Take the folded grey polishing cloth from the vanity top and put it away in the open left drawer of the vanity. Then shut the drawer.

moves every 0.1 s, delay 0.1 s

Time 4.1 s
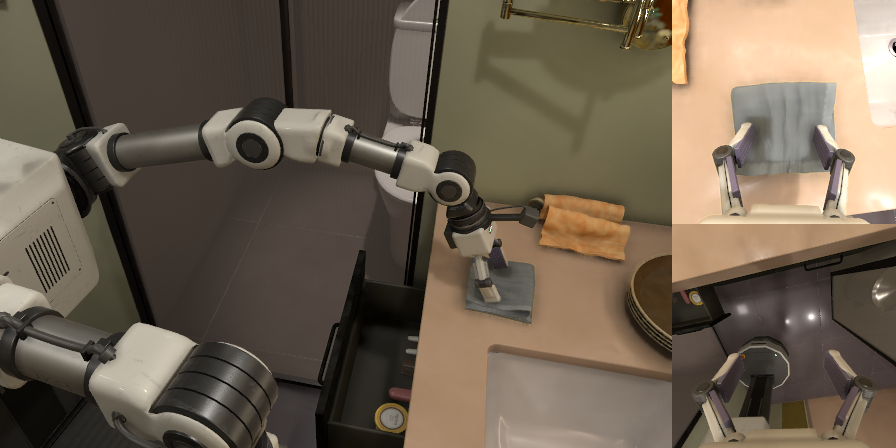C542 R483649306500600500463500407096e410608336 L574689425544588483464500407071e474634456

L496498501500500500490
L497499501500500500490
L497499501500500500490
L497499501500500500490
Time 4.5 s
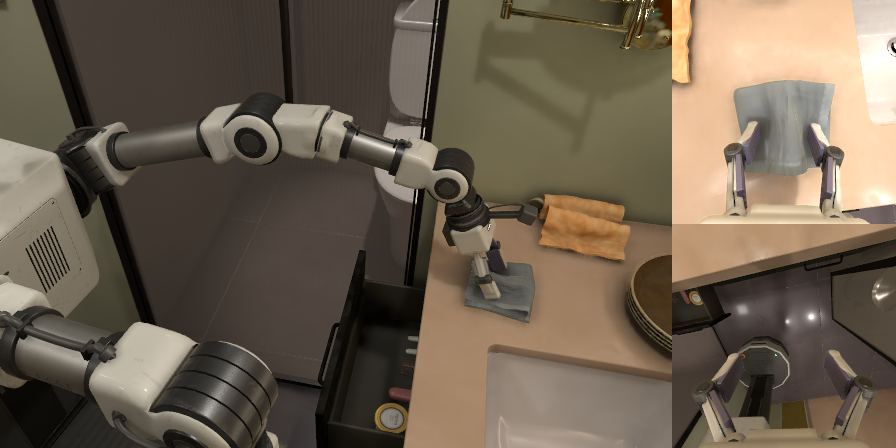C542 R483649307500600500463500407096e410607336 L573688425544588483464500407060e473632456

L498500500500500500490
L498500500500500500490
L498500501500500500490
L498500501500500500490
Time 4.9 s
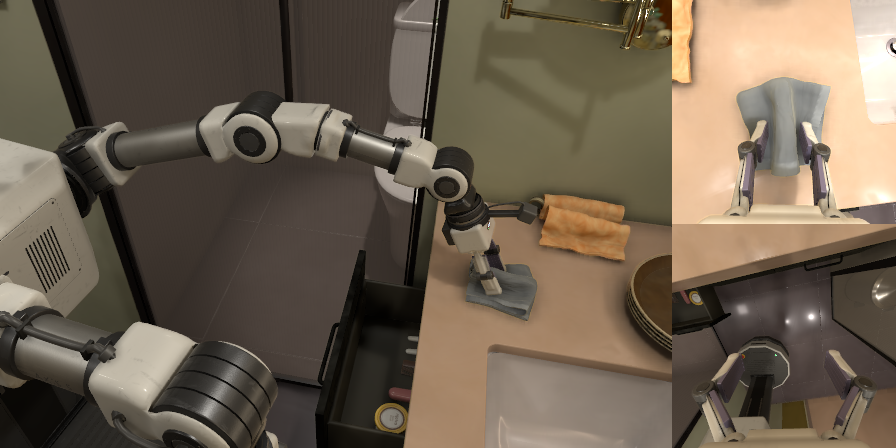C542 R483649307500600500463500407096e410607336 L573688425544588483464500407040e473632456

L499501501500500500490
L499501500500500500490
L498501500500500500490
L498501500500500500490
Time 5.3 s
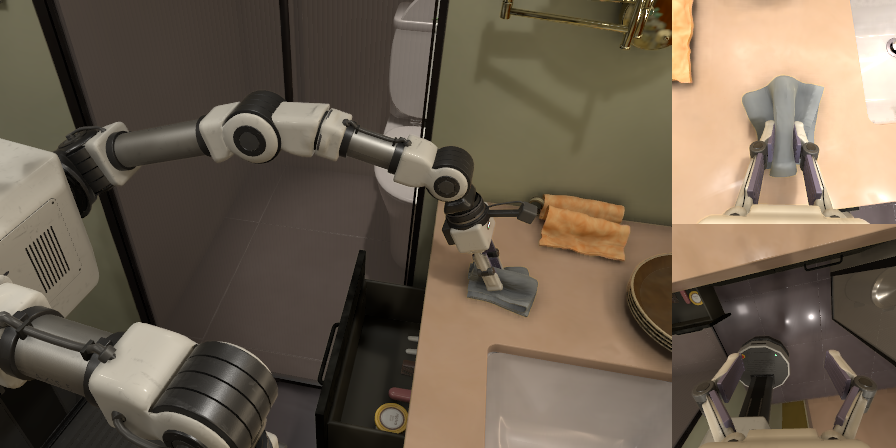C542 R483649307500600500463500407096e410607336 L573688425544588483464500407021e473632456

L498501501500500500494
L498501501500500501494
L498501501500500501495
L498500501500500500495
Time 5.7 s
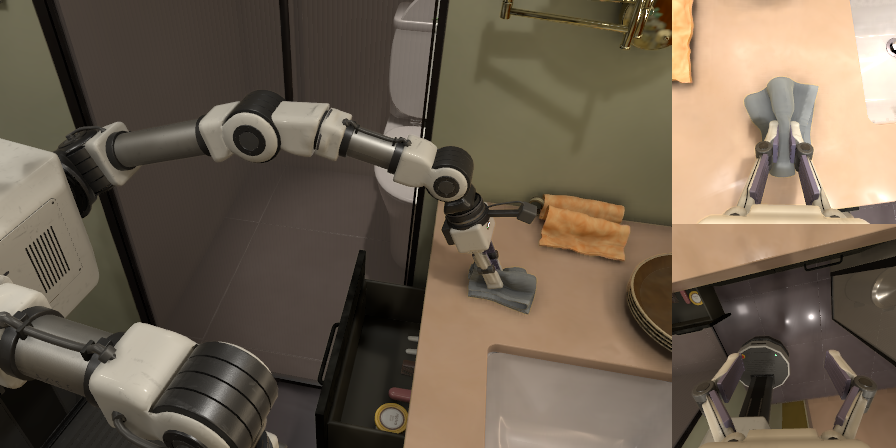C542 R483649307500600500463500407096e410608336 L573688425544588483464500407010e473632456

L497494501500500500495
L495486502
L493475503
L490467505
